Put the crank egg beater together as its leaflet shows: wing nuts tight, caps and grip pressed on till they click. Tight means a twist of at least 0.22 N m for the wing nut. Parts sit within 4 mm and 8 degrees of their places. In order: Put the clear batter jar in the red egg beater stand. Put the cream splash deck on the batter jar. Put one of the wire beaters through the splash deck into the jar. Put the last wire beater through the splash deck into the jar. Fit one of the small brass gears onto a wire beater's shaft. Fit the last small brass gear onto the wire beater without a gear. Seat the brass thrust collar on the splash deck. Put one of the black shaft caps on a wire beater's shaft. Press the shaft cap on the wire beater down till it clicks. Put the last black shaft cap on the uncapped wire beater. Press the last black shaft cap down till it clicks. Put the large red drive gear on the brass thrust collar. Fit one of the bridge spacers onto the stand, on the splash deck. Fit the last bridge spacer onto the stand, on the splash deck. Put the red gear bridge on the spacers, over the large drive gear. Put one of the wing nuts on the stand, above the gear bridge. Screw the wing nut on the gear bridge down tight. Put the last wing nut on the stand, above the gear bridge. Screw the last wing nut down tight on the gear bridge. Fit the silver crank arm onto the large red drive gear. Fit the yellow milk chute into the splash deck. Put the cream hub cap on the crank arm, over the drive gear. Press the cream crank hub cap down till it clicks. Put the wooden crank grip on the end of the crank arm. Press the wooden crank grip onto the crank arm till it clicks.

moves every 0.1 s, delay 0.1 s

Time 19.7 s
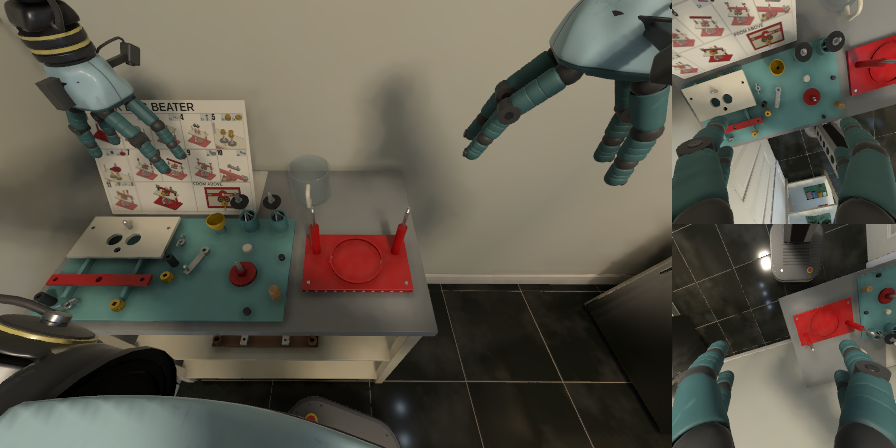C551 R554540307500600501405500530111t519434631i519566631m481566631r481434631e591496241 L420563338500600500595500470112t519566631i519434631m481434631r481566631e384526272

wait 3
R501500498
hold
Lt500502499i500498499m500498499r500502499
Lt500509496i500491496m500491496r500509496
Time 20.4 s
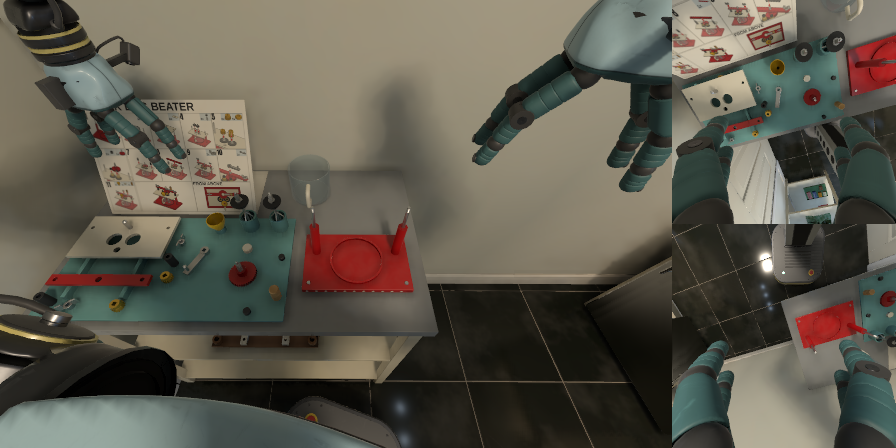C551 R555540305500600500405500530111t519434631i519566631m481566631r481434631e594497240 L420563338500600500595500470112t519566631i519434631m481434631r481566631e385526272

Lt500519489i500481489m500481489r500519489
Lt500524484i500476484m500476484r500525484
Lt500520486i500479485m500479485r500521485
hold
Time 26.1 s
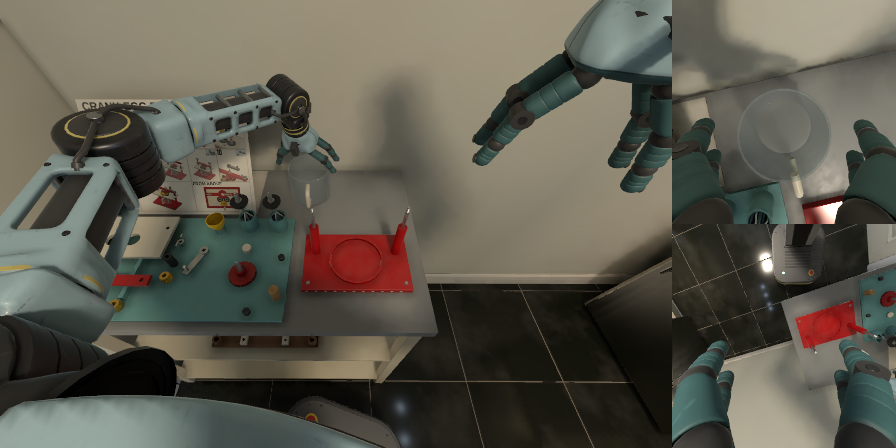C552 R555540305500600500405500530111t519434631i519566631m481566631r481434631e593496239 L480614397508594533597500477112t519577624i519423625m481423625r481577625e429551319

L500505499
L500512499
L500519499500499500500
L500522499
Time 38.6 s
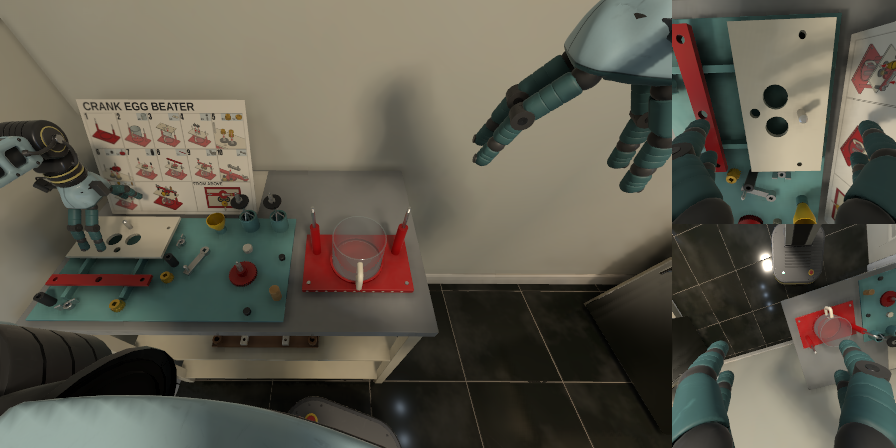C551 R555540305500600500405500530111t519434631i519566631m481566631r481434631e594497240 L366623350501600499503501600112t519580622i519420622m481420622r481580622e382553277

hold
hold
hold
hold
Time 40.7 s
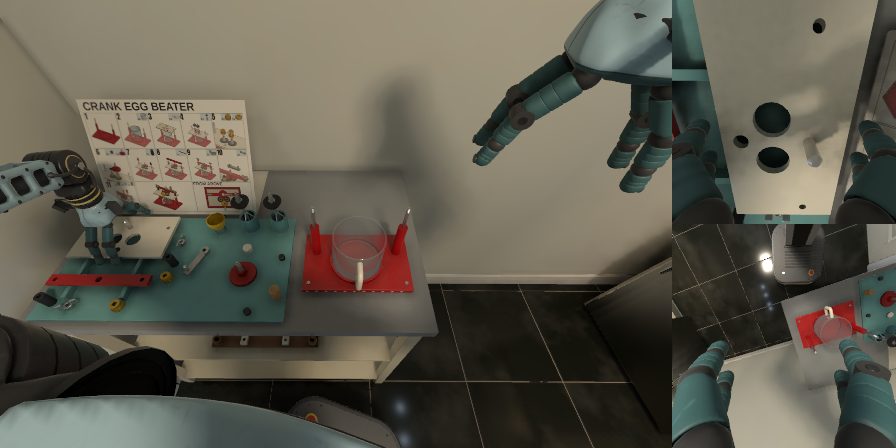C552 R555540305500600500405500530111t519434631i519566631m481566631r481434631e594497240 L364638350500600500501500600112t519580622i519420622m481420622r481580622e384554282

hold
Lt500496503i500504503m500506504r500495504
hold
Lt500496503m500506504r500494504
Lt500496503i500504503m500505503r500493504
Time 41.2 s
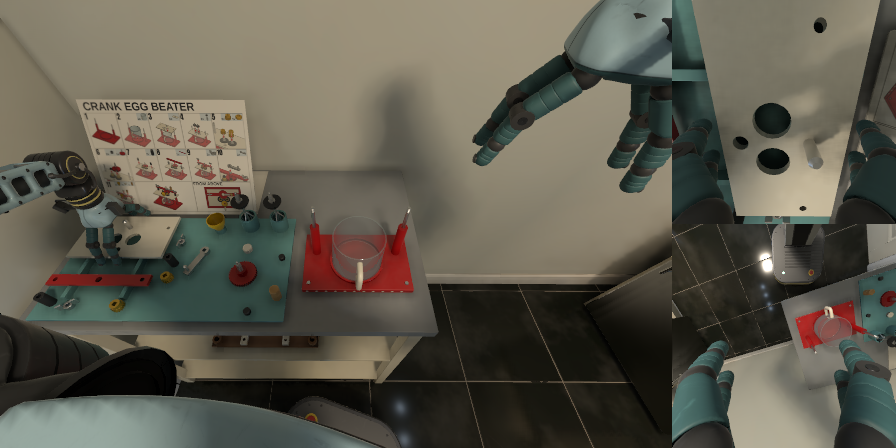C551 R555540305500600500405500530111t519434631i519566631m481566631r481434631e594497240 L364638350500600500500500600112t519578624i519422624m481423625r481577625e384554282

Lt500496503i500504503m500505503r500493504
Lt500495503i500504503m500505503r500494503
Lt500495503i500505503m500501500r500499500
Lt500499500i500505503
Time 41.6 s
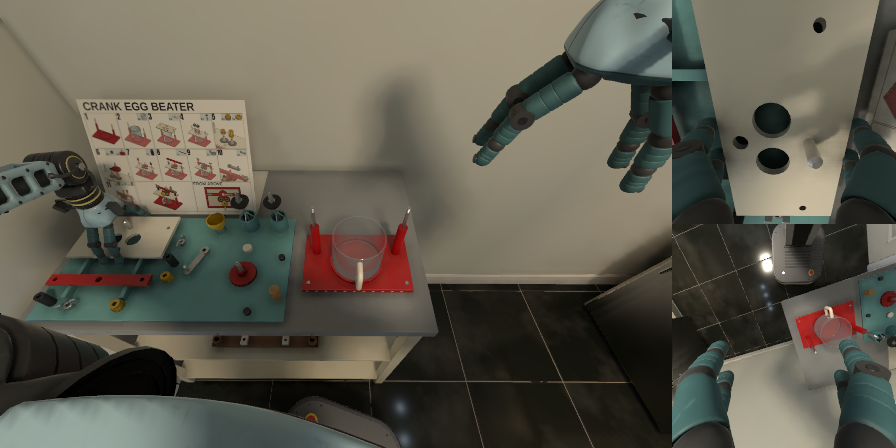C551 R555540305500600500405500530111t519434631i519566631m481566631r481434631e594497240 L364638350500600500500500600112t519573627i519426627m481427628r481573628e384554282

Lt500496501i500506502m500507503r500493503
Lt500488504i500519506m500521507r500478507
Lt500478507i500532508m500535509r500464509
Lt500475507i500537508m500539508r500460508
hold
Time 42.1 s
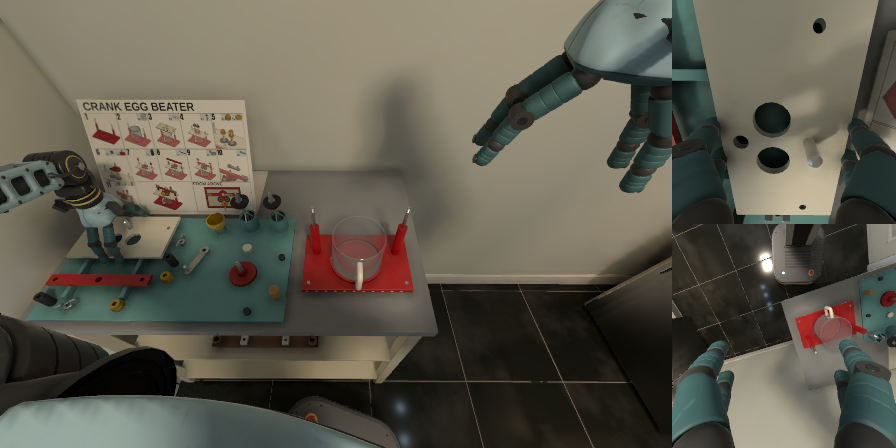C551 R555540305500600500405500530111t519434631i519566631m481566631r481434631e594497240 L364638350500600500500500600112t519571628i519430628m481430628r481571628e383554282

L501497499i500536507
L502493498
L506486498
L513477497
L526467496
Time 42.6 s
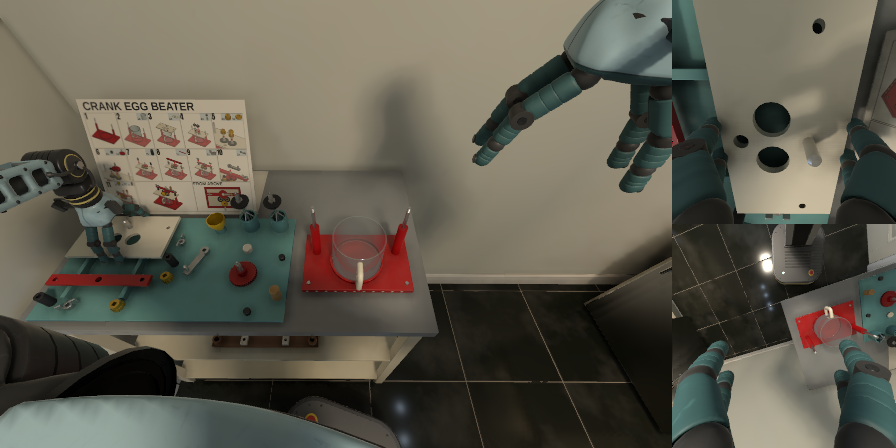C552 R555540305500600500405500530111t519434631i519566631m481566631r481434631e594497239 L365637350500600500500500600112t519570628i519430628m481430629r481570628e383554281

L538459495
L549452494
L556448493
L560446493
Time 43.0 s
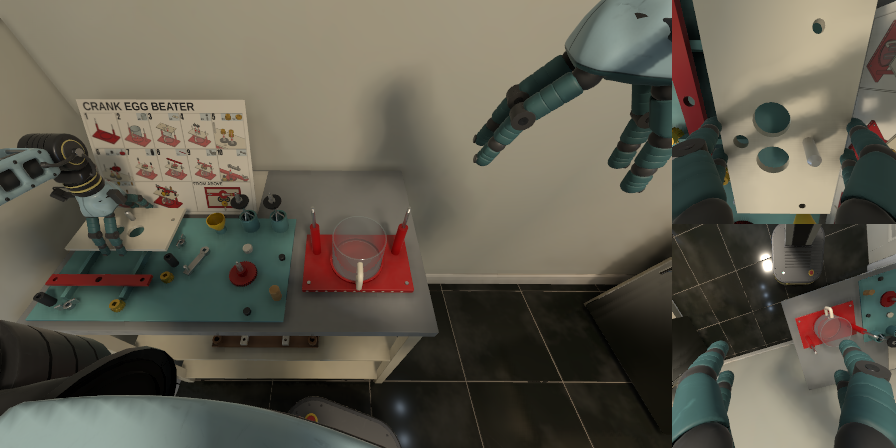C551 R555540305500600500405500530111t519434631i519566631m481566631r481434631e594497240 L374626349500600500500500600112t519570628i519430628m481430629r481570628e381553274

L562445492e500500496
L563444492e502499503
L564445492e504497509
L565447492
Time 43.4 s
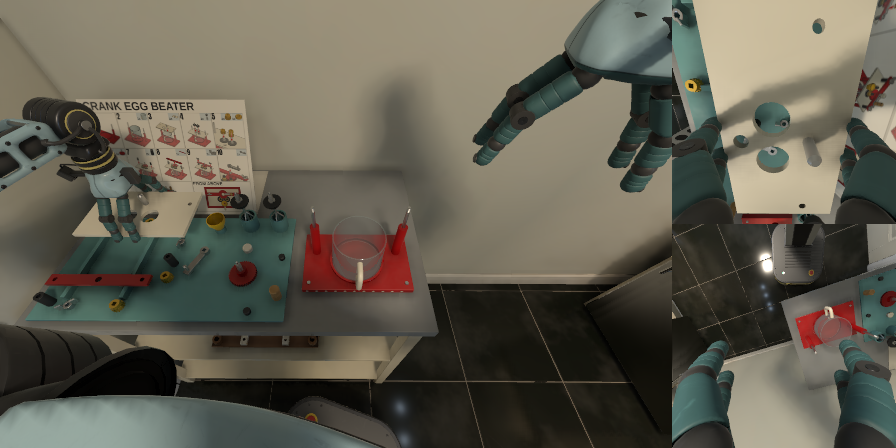C551 R555540305500600500405500530111t519434631i519566631m481566631r481434631e594497240 L393609347499600501500499600112t519570628i519430628m481430629r481570628e380553271

L568451491
L572459491
L576468490
L580479490
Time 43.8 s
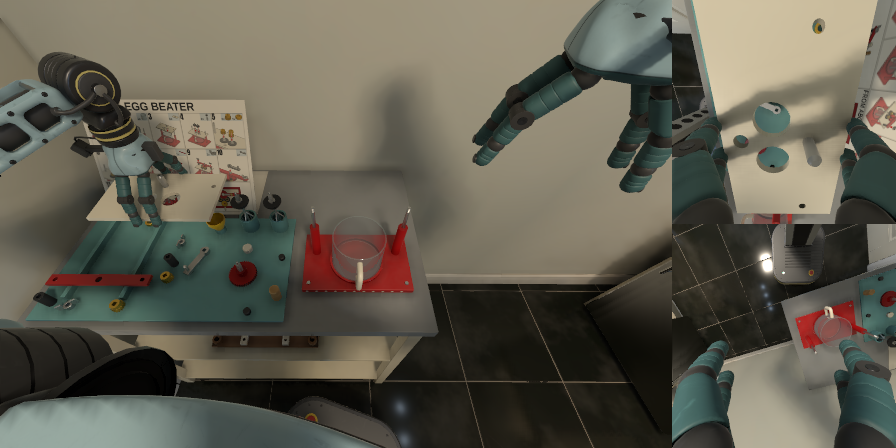C551 R555540305500600500405500530111t519434631i519566631m481566631r481434631e594497240 L413594345499600501500499600112t519570628i519430628m481430629r481570628e381551277

L582488489
L584494489e525482540
L584498489e530480542
L584499488e537478544
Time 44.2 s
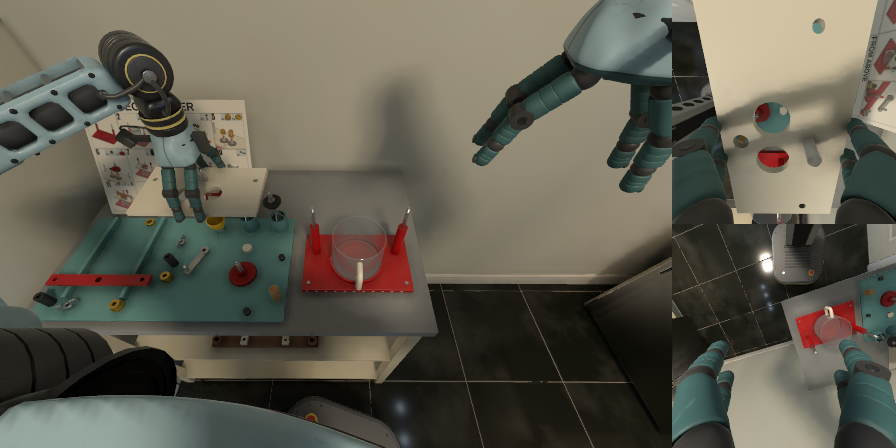C551 R555540305500600500405500530111t519434631i519566631m481566631r481434631e594497240 L438589343499600500500500600112t519570628i519430628m481430629r481570628e387546287

L584499488
L584499488
L584499489
L585499489
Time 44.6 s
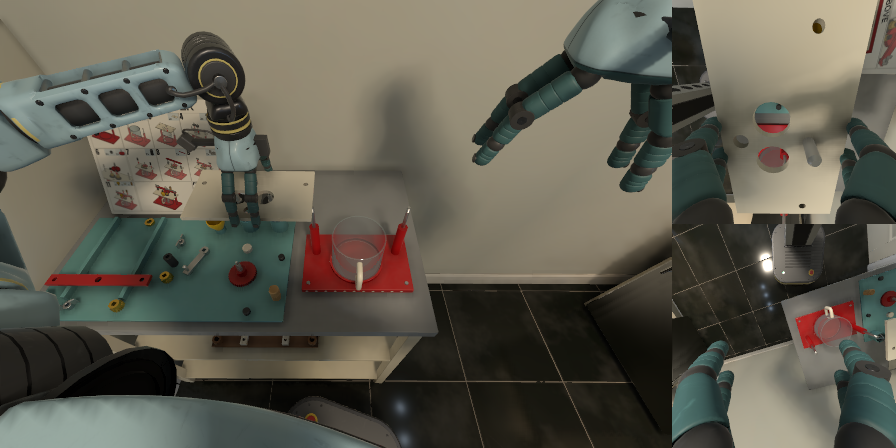C552 R555540305500600500405500530111t519434631i519566631m481566631r481434631e593497240 L463589340499600500500500600112t519570628i519430628m481430629r481570628e398540301

L585500489i500535507r500461507
L585500488e568488531
L583502488e569490525
L575507489
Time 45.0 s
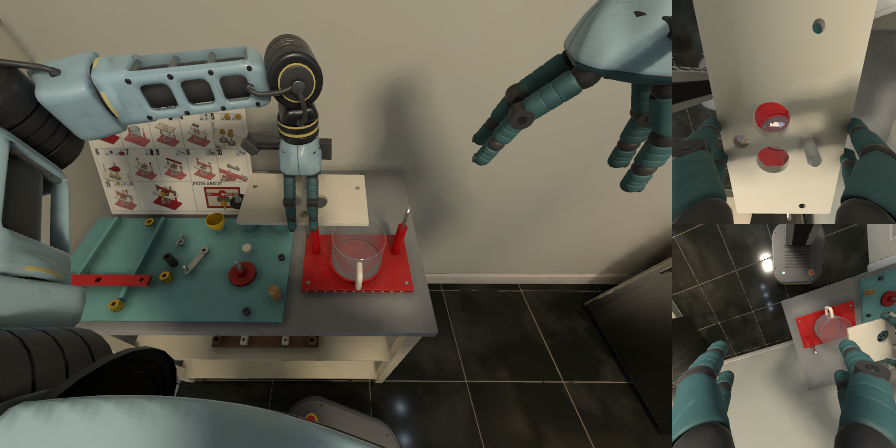C552 R555540305500600500405500530111t519434631i519566631m481566631r481434631e593496239 L485589338499600500500500600112t519570628i519430628m481430629r481570628e417535313

L563513490
L544518493
L526520495
L512516497
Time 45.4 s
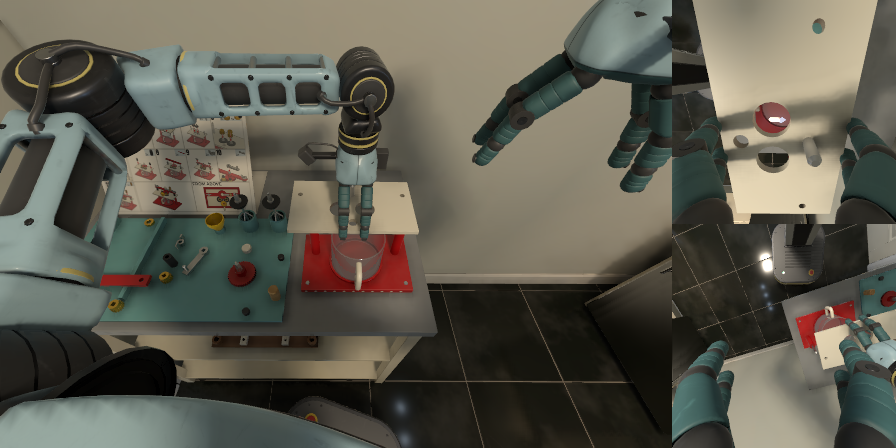C552 R555540305500600500405500530111t519434631i519566631m481566631r481434631e593497239 L509592335499600500500500600112t519570628i519430628m481430629r481570628e435534318

hold
hold
hold
hold
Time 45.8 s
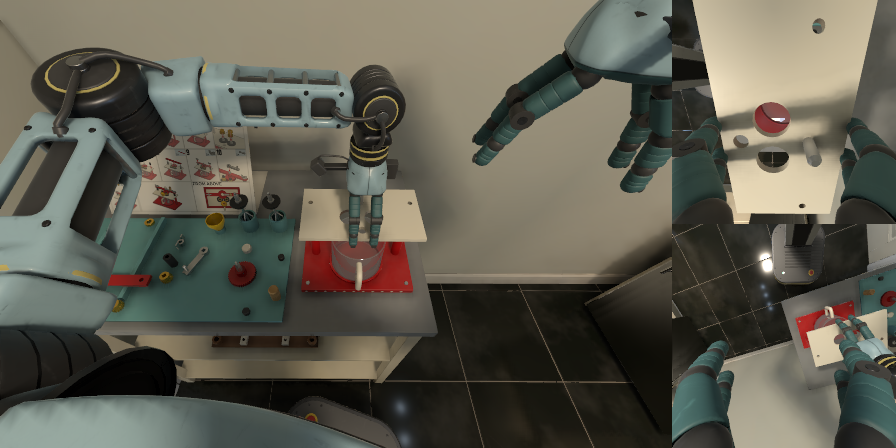C552 R555540305500600500405500530111t519434631i519566631m481566631r481434631e593497239 L512597335499600500500500600112t519570628i519430628m481430629r481570628e438536319

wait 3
L499499499
L498499499
hold
hold
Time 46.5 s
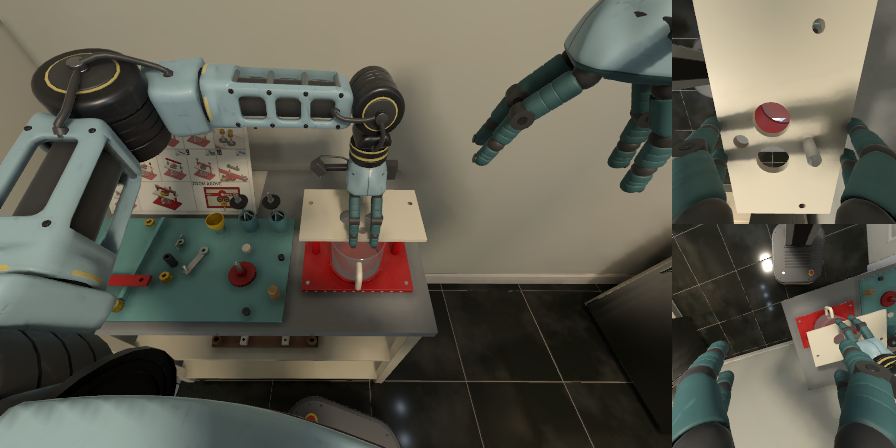C552 R555540305500600500405500530111t519434631i519566631m481566631r481434631e593497239 L512597335500600500500500600112t519570628i519430628m481430629r481570628e438536319

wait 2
L500500499i500534507m500539507
L501503500
L501506500
L501509499
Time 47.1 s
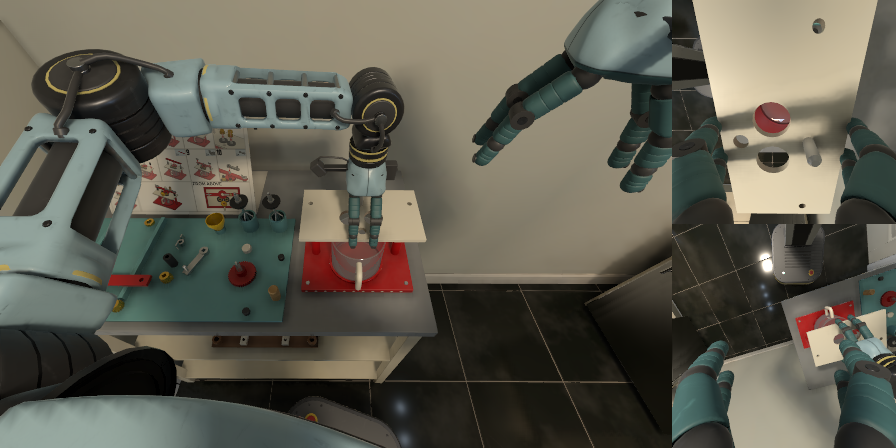C552 R555540305500600500405500530111t519434631i519566631m481566631r481434631e593497239 L512598335500600500500500600112t519570628i519430628m481430629r481570628e437536319

L500515499
L499521499
L499526499
L499527499
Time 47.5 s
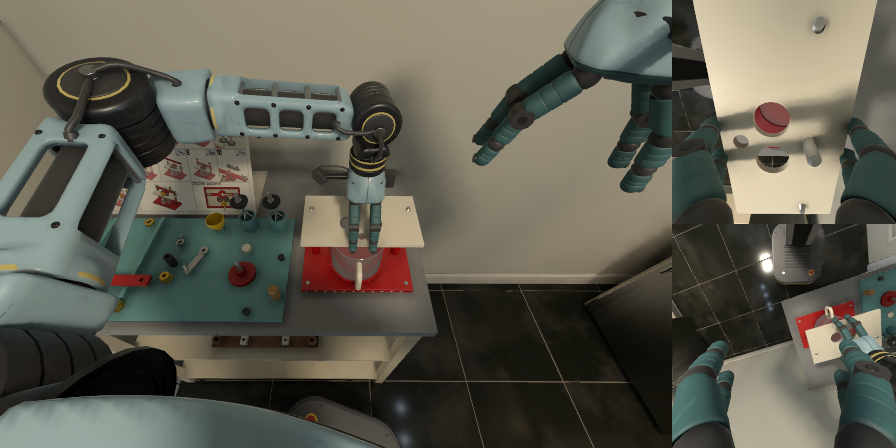C552 R555540305500600500405500530111t519434631i519566631m481566631r481434631e593497239 L512603335500600500501500600112t519570628i519430628m481430629r481570628e438538319

L499528499
L499527499
L499521499
L500514499
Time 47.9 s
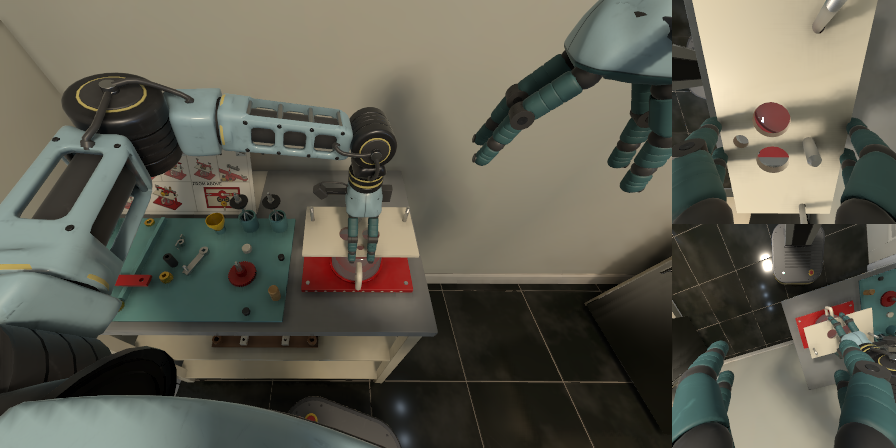C552 R555540305500600500405500530111t519434631i519566631m481566631r481434631e593497239 L512612335500600500501500600112t519570628i519430628m481430629r481570628e438542320

hold
hold
hold
L499500499
hold
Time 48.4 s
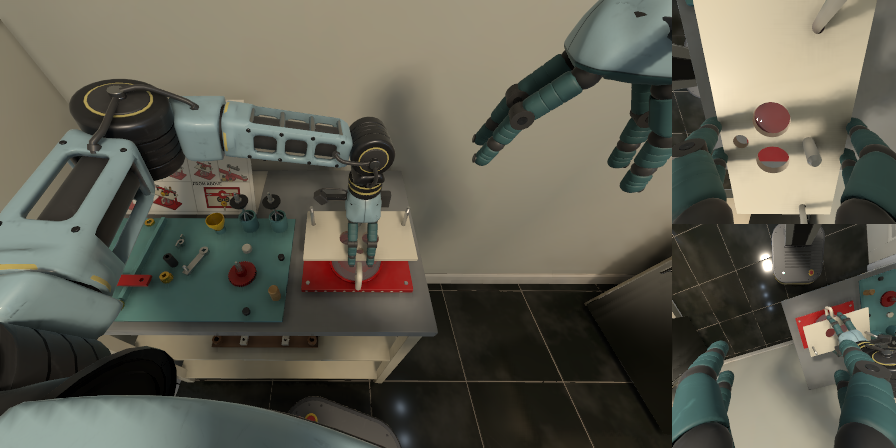C551 R555540305500600500405500530111t519434631i519566631m481566631r481434631e593497239 L512614335500600500501500600112t519570628i519430628m481430629r481570628e439544320

hold
Lt500488504i500516505m500519506r500481506
Lt500499500i500499500m500499500r500499500
Lt500502499i500498499m500498499r500502499
Lt500504497i500496497m500497497r500504497
Lt500504497m500497497r500504497
Lm500498498r500503498
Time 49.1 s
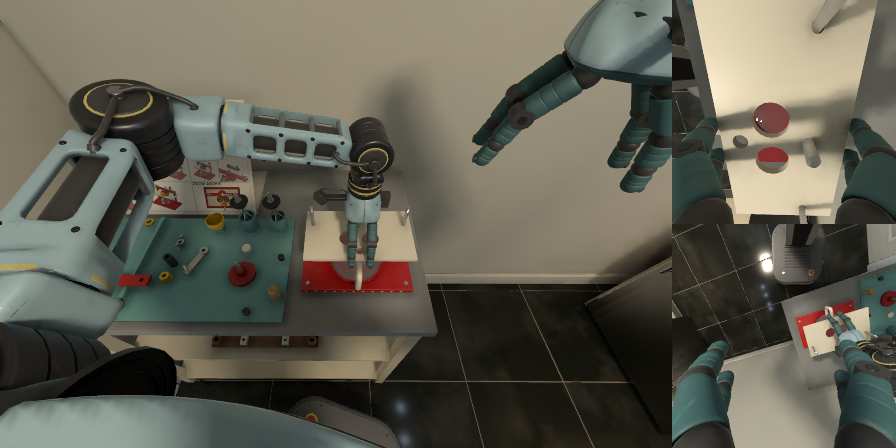C552 R555540305500600500405500530111t519434631i519566631m481566631r481434631e593497239 L512615335500600500500500600112t519572627i519427627m481427627r481573627e439544320

Lt500502499i500497498m500496498r500503498
L500500499t500502499r500503498
Lt500503499i500497498
L500499499i500498499m500498499r500502499
L500497499
L500494499
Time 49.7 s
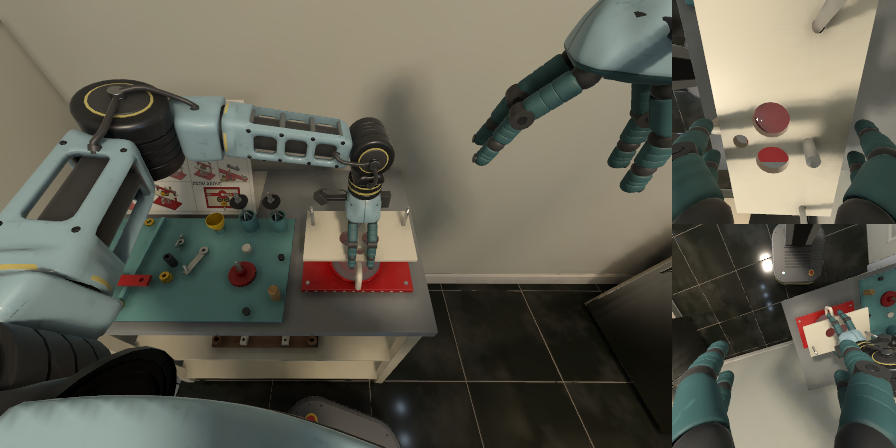C552 R555540305500600500405500530111t519434631i519566631m481566631r481434631e593497239 L512615335500600500500500600112t519578624i519422624m481422624r481578624e439544320

L499491499
L499489499
L499489499
hold
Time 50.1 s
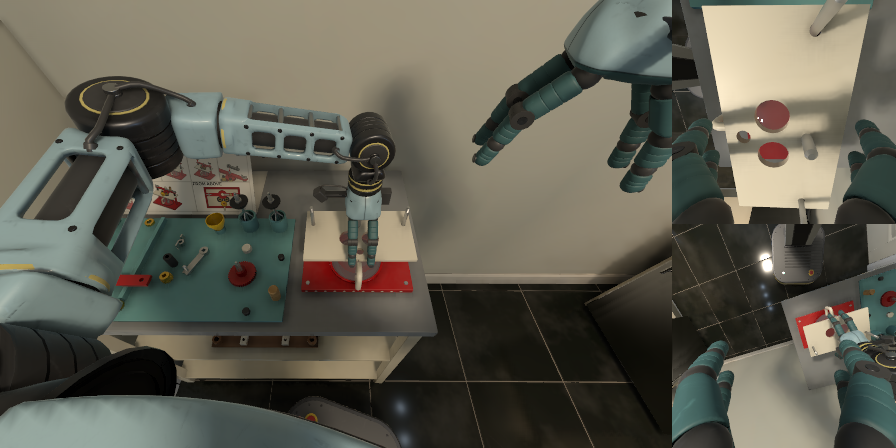C552 R555540305500600500405500530111t519434631i519566631m481566631r481434631e593497239 L512613335500600500500500600112t519578623i519422623m481422624r481578623e438543320

hold
hold
hold
hold
L491494504500500498500t500489507i500511507m500513507r500489507
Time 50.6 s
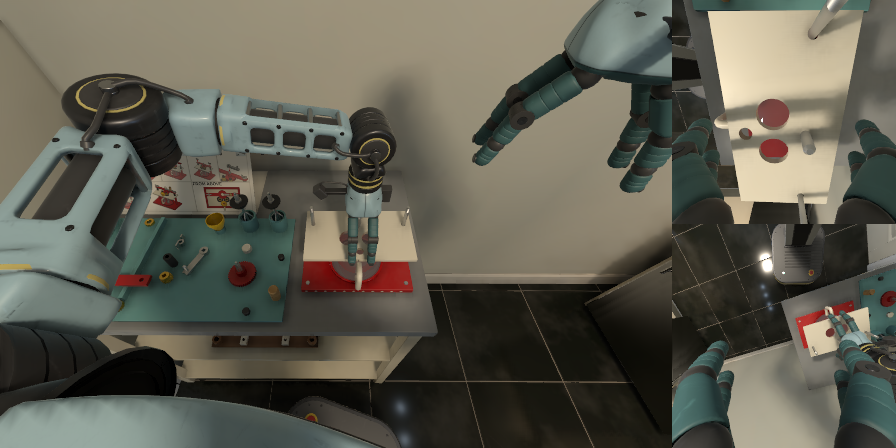C552 R555540305500600500405500530111t519434631i519566631m481566631r481434631e593497239 L512611335500600500500500600112t519578623i519422623m481422624r481578623e438543320

L481488509500500497500
L466481517500500495500t500489507i500512507m500512507r500488507
L453477524500500493500t500488503i500512504m500510503r500488504
L440477530500500492500t500488501i500512502m500512501r500488502e443497483
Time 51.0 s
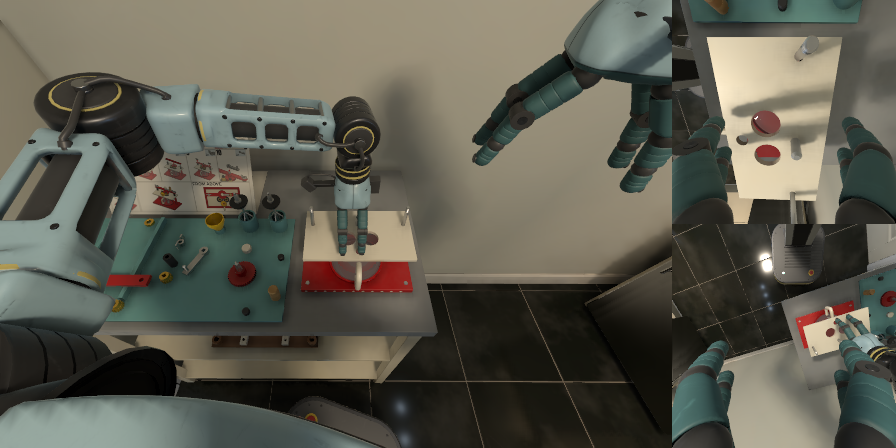C552 R555540305500600500405500530111t519434631i519566631m481566631r481434631e593497239 L506607339503600500501500600112t519567631i519432630m481434630r481568630e433542319

L432480535500500491500t500488500i500513500m500513500r500487500e439499477
L427486538500500490500t500489500i500511500m500511500r500489500
L426492538500500490500t500489500i500511500m500511500r500489500
L430496536500500490500t500489500i500511500m500512500r500489500
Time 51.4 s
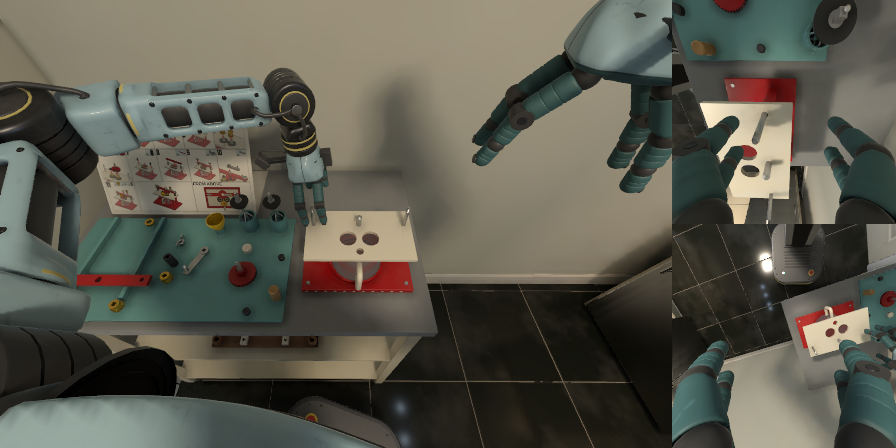C551 R555540305500600500405500530111t519434631i519566631m481566631r481434631e594497239 L486601350514599500501500600089t519552631i519447631m481447631r481553631e414542313

L438500532500500492500t500489500i500511500m500512500r500489500
L452505524501500494500t500489500i500511500m500497500r500489500
L466508517501499496500t500489500i500511500m500493500r500489500
L481506509t500489500i500511500r500489500
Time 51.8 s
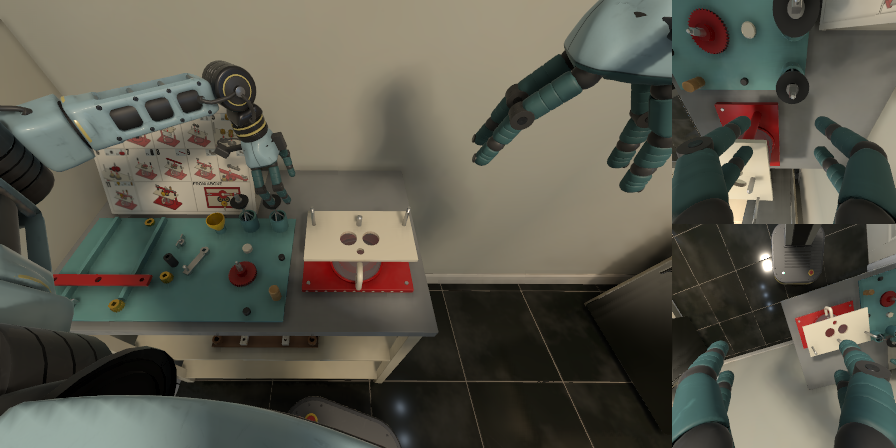C552 R555540305500600500405500530111t519434631i519566631m481566631r481434631e594497239 L468602360523597500501500600063t519538632i519459631m481454631r481541631e402545305

Lt500488500i500511500r500489500
L497501500500500500500t500488500i500512500r500488500
Li500512500r500488500
Lt500494500i500511500r500489500
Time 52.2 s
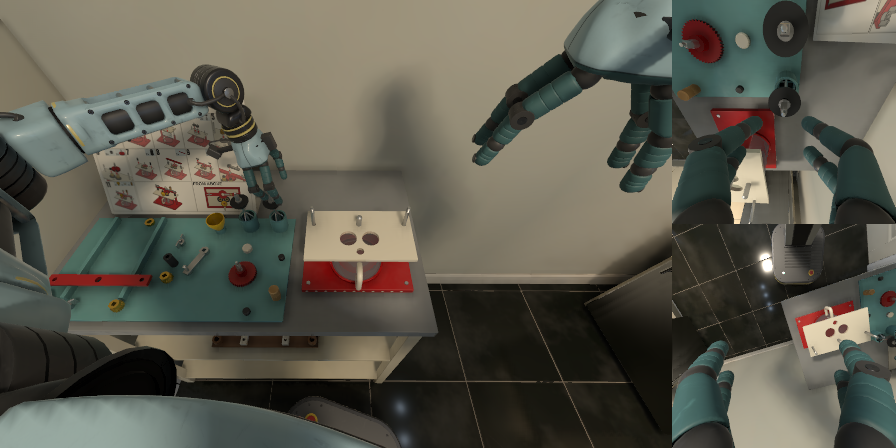C552 R555540305500600500405500530111t519434631i519566631m481566631r481434631e594497240 L464603361525597500500500600036t519524632i519472632m481449631r481528632e400546304

Lt500496500i500506500r500494500
Lt500496499i500504499m500504500r500496499
Lt500490496i500514495m500517500r500486495
L501499499t500500499i500502500m500510500r500498500
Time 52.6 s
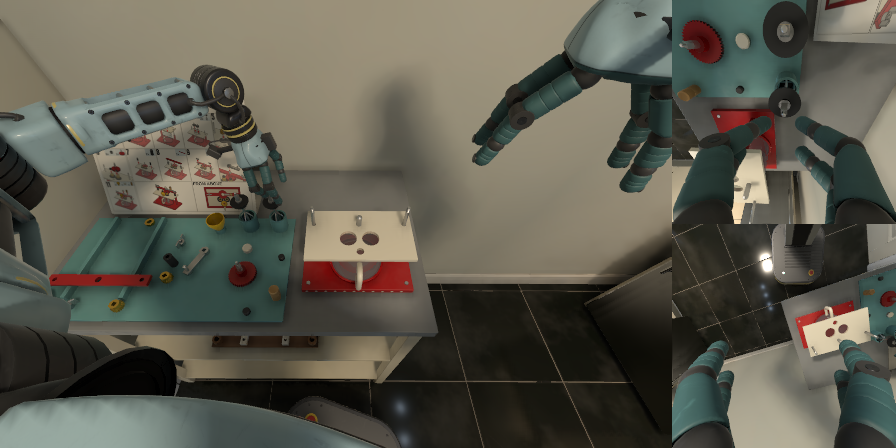C552 R555540305500600500405500530111t519434631i519566631m481566631r481434631e594497239 L464603361524597500500500600023t519519631i519479631m481449631r481521631e400546304

L502499499t500502501m500511500
Li500495502m500511500r500505502
Lm500511500
Lm500512499
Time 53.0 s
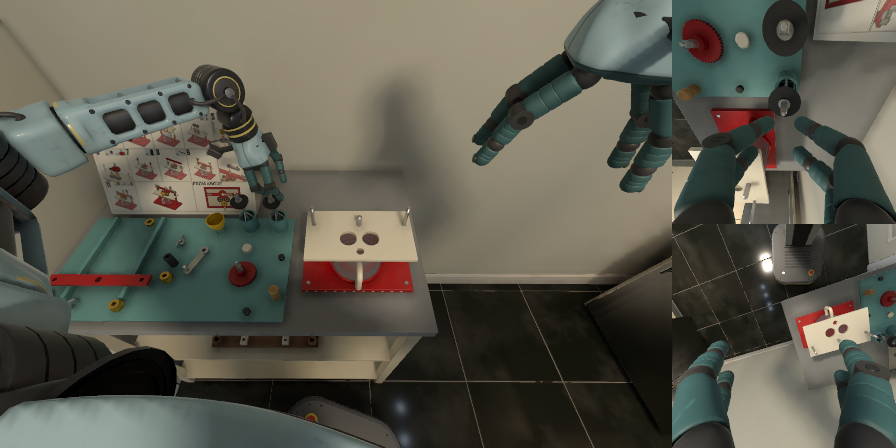C552 R555540305500600500405500530111t519434631i519566631m481566631r481434631e594497239 L464603362524597500500500600020t519519631i519482631m481465632r481518631e400546304

Lm500512500
Lt500497499i500504499m500504499r500496499
Lt500500499i500499500m500508500r500501500
L501503498t500501500i500499500r500501500
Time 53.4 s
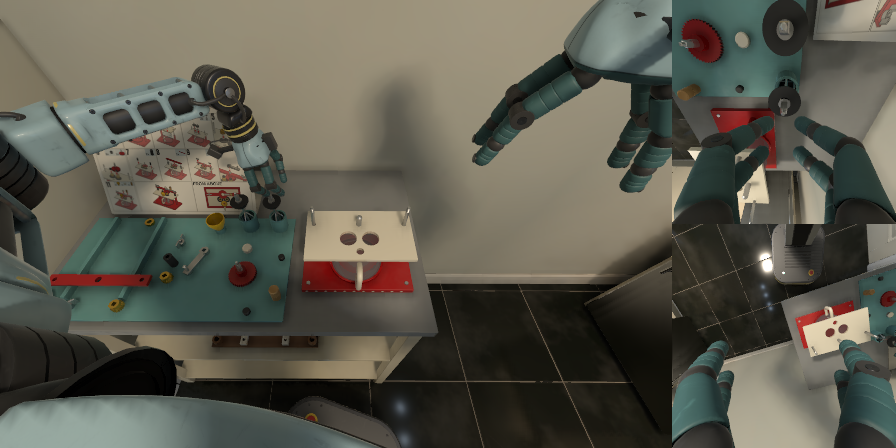C552 R555540305500600500405500530111t519434631i519566631m481566631r481434631e594497240 L464603362524597500500500600019t519518631i519483631m481475631r481517631e400546304

L501511498500499500500
L501518499
L501522499
L500519499
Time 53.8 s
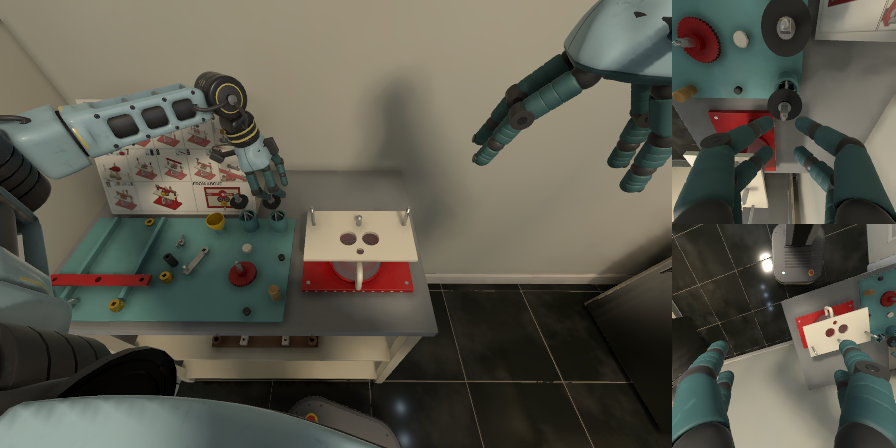C551 R555540305500600500405500530111t519434631i519566631m481566631r481434631e594497240 L465607362524597500500500600022t519519631i519481631m481481631r481519631e400547304

L500512499
hold
L500502498501499500500
hold
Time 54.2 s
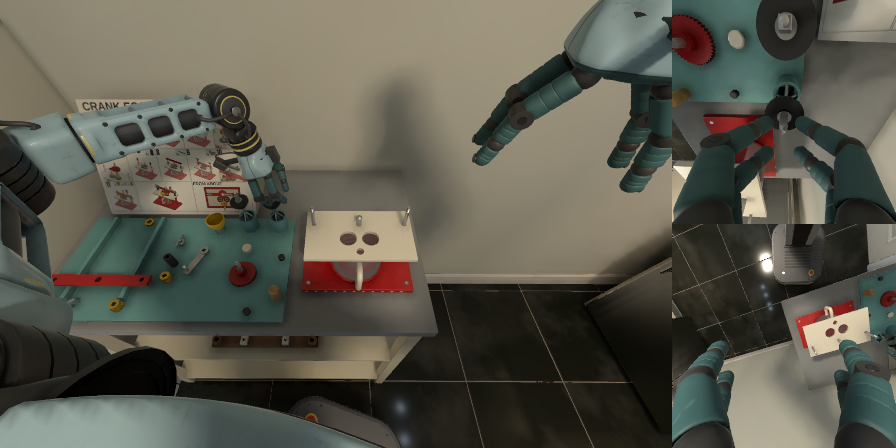C552 R555540305500600500405500530111t519434631i519566631m481566631r481434631e594497239 L464611362524597500500500600022t519519631i519481631m481481631r481519631e401548304

hold
hold
Lt500495500i500505500m500505500r500495500
hold
Lt500495500i500505500m500505500r500495500
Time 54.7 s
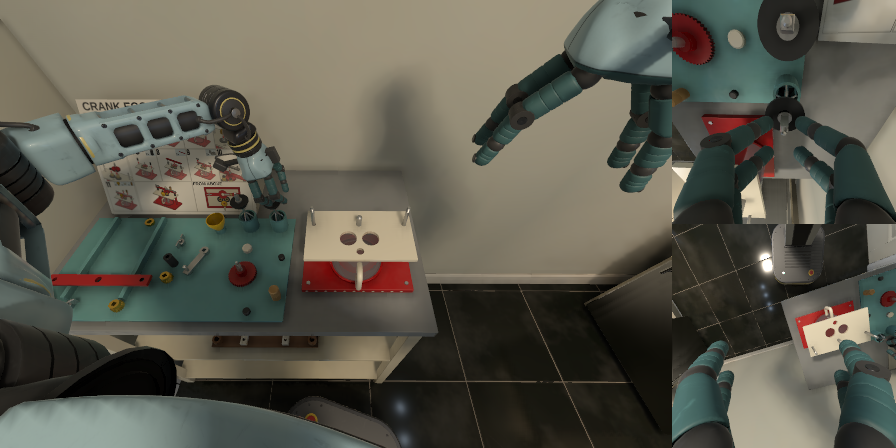C552 R555540305500600500405500530111t519434631i519566631m481566631r481434631e594497240 L464611361525597501499500600020t519518631i519482631m481481631r481518631e400549304

Lt500495500i500505500m500505500r500495500
Lt500495500i500505500m500505500r500495500
Lt500495500i500505500m500505500r500495500
Lt500495500i500505500m500505500r500495500
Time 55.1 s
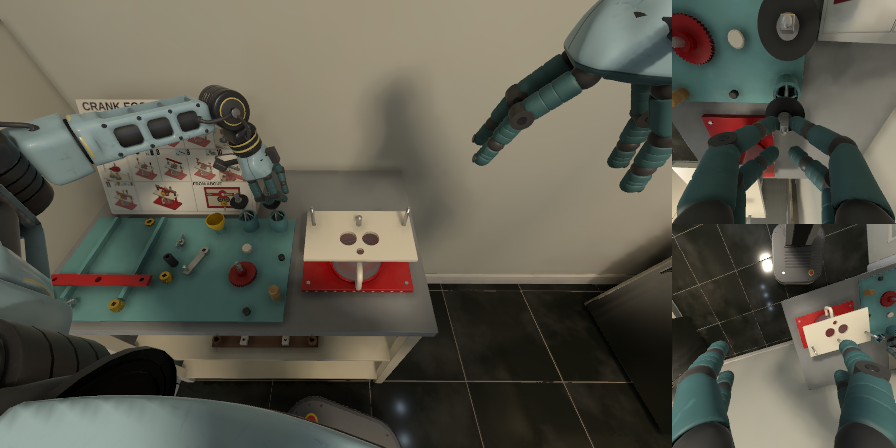C552 R555540305500600500405500530111t519434631i519566631m481566631r481434631e594497240 L464611361525597501499500600007t519512631i519488631m481488631r481512631e400549304

Lt500500499i500500499m500505500r500495500
Lt500500499i500500499m500505500r500495500
Lt500494497i500509496m500506497r500494497
Lt500486494i500521491m500516491r500484491
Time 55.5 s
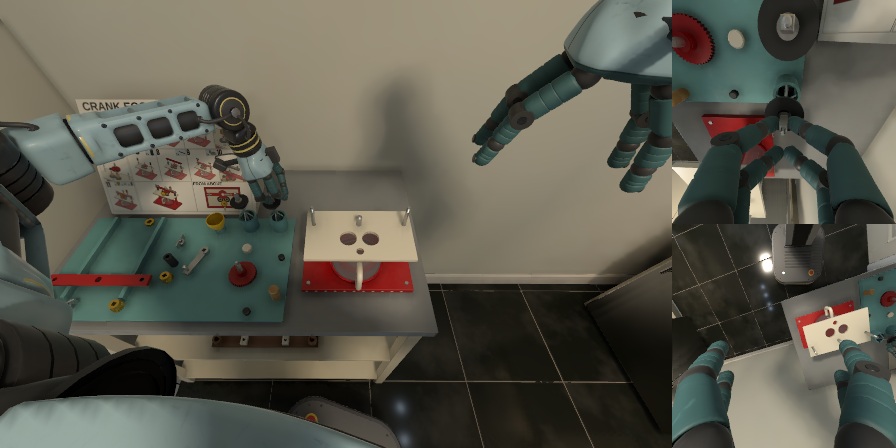C552 R555540305500600500405500530111t519434631i519566631m481566631r481434631e593497240 L464611361525597501499500600006t519510631i519488632m481492631r481507631e400549304

Lt500479490i500530483m500526483r500474483
L501497499t500479489i500531481m500527481r500473481
L501494499
L501487499m500526482r500474482
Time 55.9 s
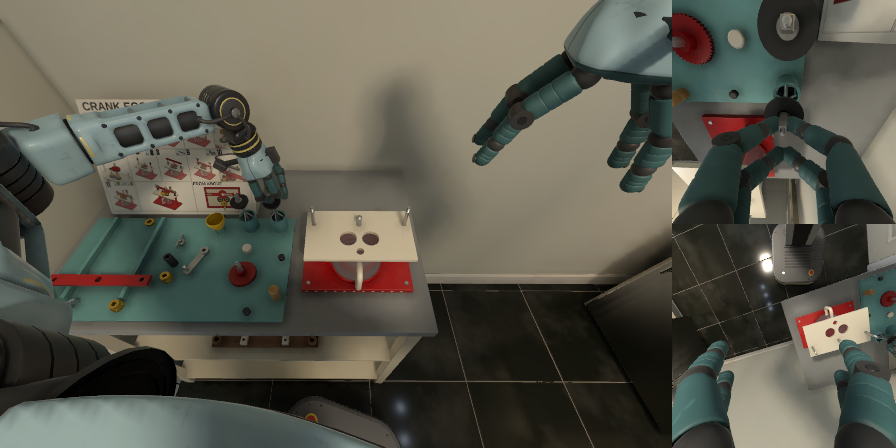C552 R555540305500600500405500530111t519434631i519566631m481566631r481434631e594497239 L464611361525597501499500600001t519508630i519490631m481495630r481505630e400549304

L501479499
L501467498
L502455497e501484499
L508443494
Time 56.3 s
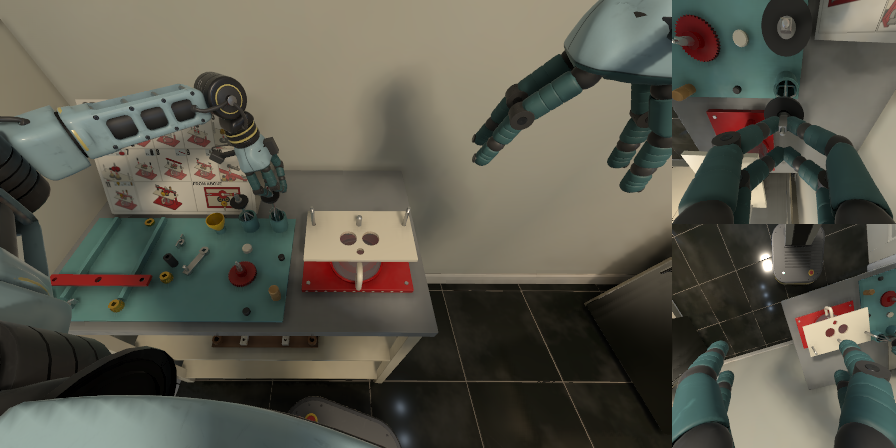C552 R555540305500600500405500530111t519434631i519566631m481566631r481434631e594497239 L465604361525597501499499600001t519508630i519490631m481495630r481505630e400547304

L516436488
L524431483499501501500
L529429479
L534430476
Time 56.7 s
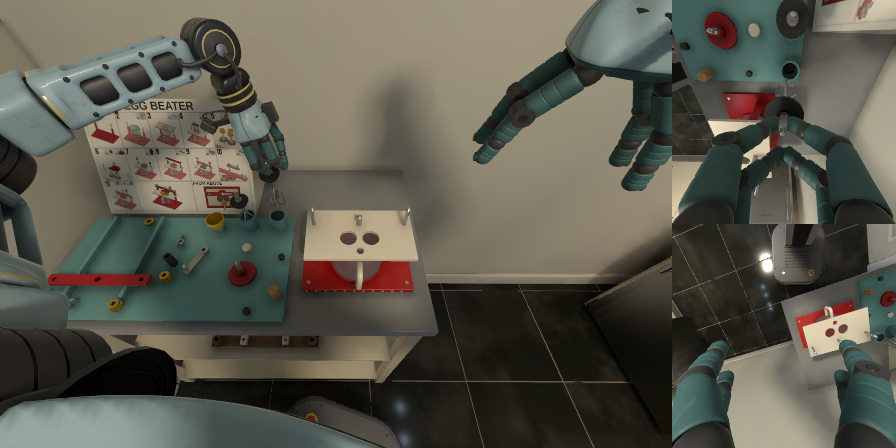C552 R555540305500600500405500530111t519434631i519566631m481566631r481434631e593496239 L469584358525597501499499600001t519508630i519490631m481495630r481505630e401541304

L539434473499501501500
L545443469499501502500
L553456464
L560470459499501502500e536475513
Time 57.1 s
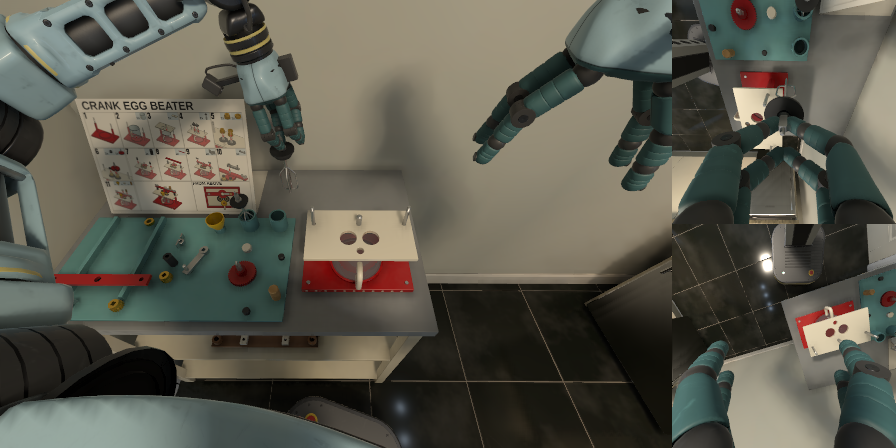C552 R555540305500600500405500530111t519434631i519566631m481566631r481434631e593496240 L481564351523597500500500600001t519508630i519490631m481495630r481505630e408533307

L564484456499500502500
L563501457499501502500
L557520460
L546536467
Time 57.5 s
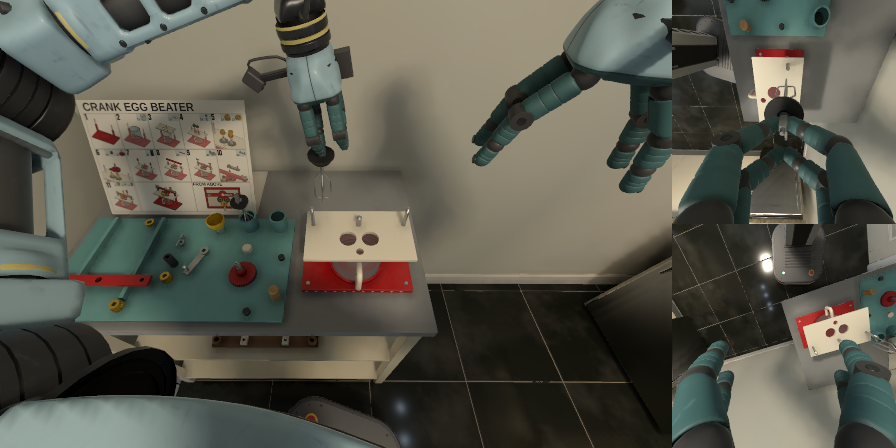C551 R555540305500600500405500530111t519434631i519566631m481566631r481434631e593497240 L500561338520598499500501600001t519508630i519490631m481495630r481505630e419527311

L530546477499500500500
L516546487
L506539493
L502528497
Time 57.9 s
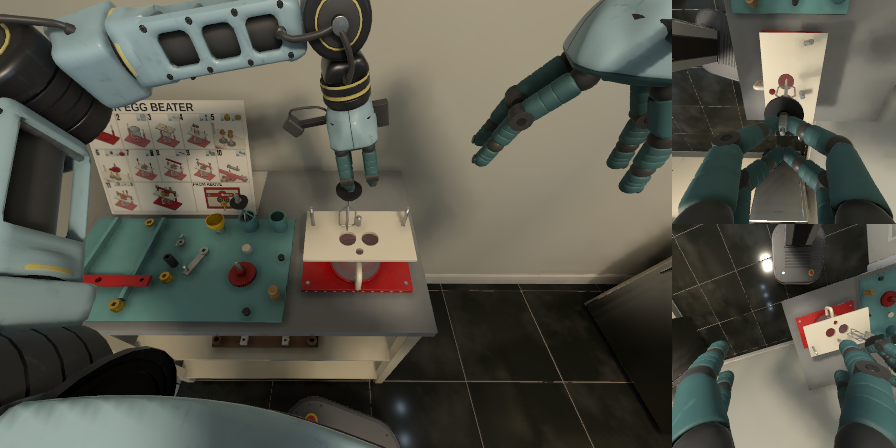C552 R555540305500600500405500530111t519434631i519566631m481566631r481434631e593497240 L510574331519598499500501600001t519508630i519490631m481495630r481505630e425529314

L500516498
hold
hold
hold
